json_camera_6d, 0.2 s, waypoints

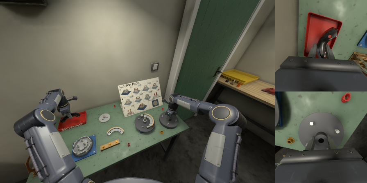R 275 230 799, 0 81 59, 70 -42 57, 41. L -556 199 761, 0 80 59, 53 50 -68, 30. Base. Camera 704, 0 -80 -59
{"right": {"position": [0.275, 0.230, 0.799], "rotation": [-0.713, -0.412, 0.568, 0.701, -0.423, 0.574], "gripper": 0.041}, "left": {"position": [-0.556, 0.199, 0.761], "rotation": [0.849, -0.314, 0.425, 0.528, 0.505, -0.683], "gripper": 0.030}, "base": [0.000, 0.000, 0.000]}

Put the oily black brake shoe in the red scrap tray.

{"right": {"position": [0.275, 0.227, 0.796], "rotation": [-0.713, -0.413, 0.567, 0.701, -0.422, 0.574], "gripper": 0.031}, "left": {"position": [-0.556, 0.209, 0.767], "rotation": [0.849, -0.315, 0.424, 0.528, 0.504, -0.683], "gripper": 0.000}, "base": [0.000, 0.000, 0.000]}
